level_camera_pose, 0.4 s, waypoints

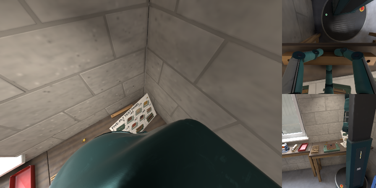R 85 949 122, 0 100 0, -100 0 -6, 38, tips 0 -27 151, 23 13 150, -25 15 151. Base. Camera 968, 0 83 55, 100 0 0
R521737280500600500400500494038t500500500i500500500m500500500 B500500500

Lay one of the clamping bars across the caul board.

R521736280500600500400500494013t500518492i476486486m528485484
